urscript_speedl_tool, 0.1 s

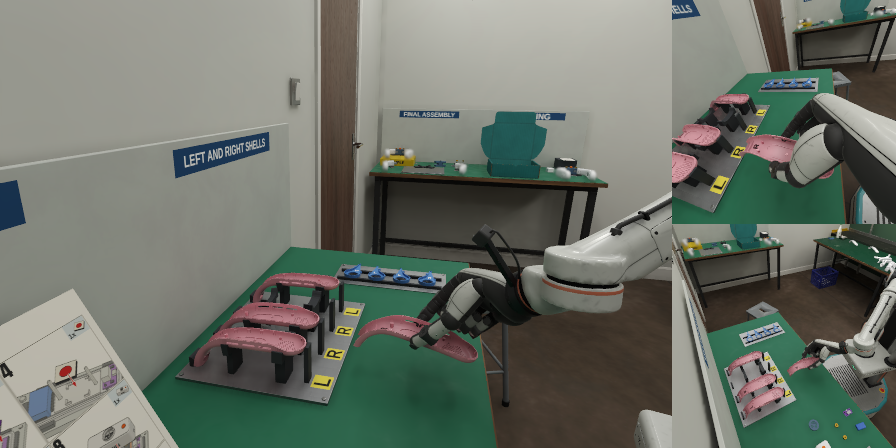R 152 384 655, -67 72 16, 26 3 97, 28, tips 21 32 177, 21 99 178, 9 63 90, -14 58 81, -31 59 73. Base. Camera 476, 0 29 96, 100 -1 0

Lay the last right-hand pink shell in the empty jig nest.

speedl(in_tool([0.208, 0.025, -0.063, -0.04, -0.13, -0.02]), a=5)
rq_move(232)
set_thumb([0.000, 0.000, 0.000])
set_index([0.000, 0.000, 0.000])
set_middle([0.000, 0.000, 0.000])
set_ring([0.000, 0.000, 0.000])
set_little([0.000, 0.000, 0.000])
set_base([0.000, 0.000, 0.00])
